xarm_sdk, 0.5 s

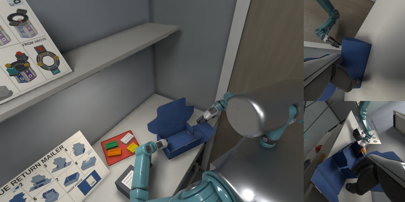R 484 -204 109, 39 3 -92, 5 100 6, 32, tips 15 24 124, 22 71 126, 4 70 126. L 537 91 24, 57 -26 -78, 20 97 -17, 9, tips 12 -37 121, 21 -60 123, 4 -61 124. Base. Camera -23 421 881, 70 -37 -61, -51 -86 -6
right.set_servo_cartesian([483.6, -203.6, 109.2, 176.6, 22.7, 175.6])
right.set_gripper_position(283)
right.move_thumb(14.9, 23.6, 124.1)
right.move_index(21.7, 70.7, 125.8)
right.move_middle(4.4, 70.4, 125.7)
left.set_servo_cartesian([536.9, 91.3, 23.8, -167.4, 37.2, 176.2])
left.set_gripper_position(77)
left.move_thumb(11.6, -36.8, 121.4)
left.move_index(21.1, -60.1, 122.6)
left.move_middle(4.0, -60.9, 123.7)
base.move(0.0, 0.0, 0.0)

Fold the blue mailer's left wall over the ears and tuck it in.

right.set_servo_cartesian([478.2, -256.8, 62.2, 164.9, 20.0, 175.6])
right.set_gripper_position(284)
right.move_thumb(15.0, 23.1, 124.5)
right.move_index(21.2, 70.0, 125.9)
right.move_middle(4.4, 70.6, 125.8)
left.set_servo_cartesian([537.6, 92.3, 14.9, -168.1, 38.0, 175.8])
left.set_gripper_position(66)
left.move_thumb(11.5, -37.5, 121.1)
left.move_index(20.9, -59.8, 123.0)
left.move_middle(4.1, -60.2, 123.5)
base.move(-0.1, -0.1, 0.0)
